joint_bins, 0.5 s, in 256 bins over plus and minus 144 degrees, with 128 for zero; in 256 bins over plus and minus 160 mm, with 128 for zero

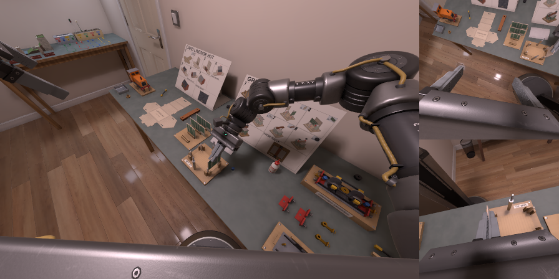R joints 100 17 -114 98 -35 41 -132, 420 3 125, -51 49 -71, 69 72 0, 1. L joints 5 130 36 129 -65 30 -60, 405 369 441, 51 -5 -86, -55 -79 -28, 110. Torso joints 710. Base. Camera 127 3 582, 64 3 -76, 4 -100 0

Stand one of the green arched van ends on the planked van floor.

126 127 127 127 128 127 127 0 128 128 128 128 128 128 128 255 128 128 128 128
